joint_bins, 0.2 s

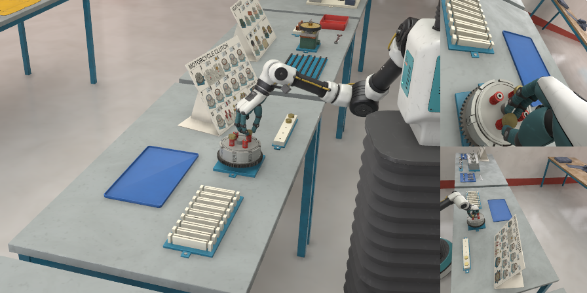R joints 13 31 100 48 -79 -25, 488 -335 128, -1 0 -100, 85 52 -1, 16, tips 15 29 124, 24 60 125, 6 62 126, -10 40 63, -21 39 56. Torso joints 449. Base. Camera 482 1543 1054, 5 -88 -47, -100 -6 1

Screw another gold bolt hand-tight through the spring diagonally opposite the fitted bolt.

121 104 140 56 128 204 4 128 128 128 128 128 128 128 128 128 128 128 128 128 128 128 128 128 128 128
